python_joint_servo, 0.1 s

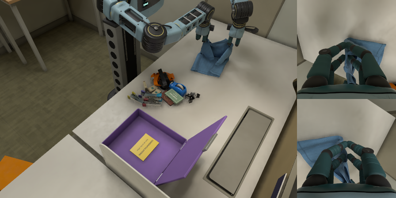R joints 75 9 -85 95 -96 68 160, 374 144 884, -10 43 -90, -21 87 44, 0, tips 19 -3 132, 19 6 133, -19 8 132, -19 -8 132. L joints 89 29 -95 80 -100 99 -25, 533 190 893, -2 30 -95, 24 -92 -30, 0, tips 19 3 132, 19 -6 133, -19 -8 133, -19 8 133. Torso joints 653. Base. Camera 785 -826 1563, -41 49 -77, 77 63 0
right.servo_j([1.310, 0.162, -1.491, 1.654, -1.676, 1.192, 2.785])
right.gripper.move(0.000)
right.move_thumb(0.019, -0.003, 0.132)
right.move_index(0.019, 0.006, 0.133)
right.move_middle(-0.019, 0.008, 0.132)
right.move_ring(-0.019, -0.008, 0.132)
left.servo_j([1.551, 0.498, -1.654, 1.399, -1.746, 1.729, -0.430])
left.gripper.move(0.000)
left.move_thumb(0.019, 0.003, 0.132)
left.move_index(0.019, -0.006, 0.133)
left.move_middle(-0.019, -0.008, 0.133)
left.move_ring(-0.019, 0.008, 0.133)
torso.move(0.653)
base.move(0.000, 0.000, 0.000)

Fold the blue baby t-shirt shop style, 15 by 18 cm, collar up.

right.servo_j([1.303, 0.300, -1.483, 1.770, -1.677, 1.193, 2.808])
right.move_thumb(0.019, 0.018, 0.119)
right.move_index(0.019, -0.026, 0.111)
right.move_middle(-0.019, -0.022, 0.113)
right.move_ring(-0.019, 0.022, 0.113)
left.servo_j([1.546, 0.353, -1.647, 1.292, -1.746, 1.728, -0.443])
left.move_thumb(0.019, -0.018, 0.119)
left.move_index(0.019, 0.025, 0.112)
left.move_middle(-0.019, 0.026, 0.111)
left.move_ring(-0.019, -0.025, 0.111)
base.move(-0.001, 0.014, 0.035)
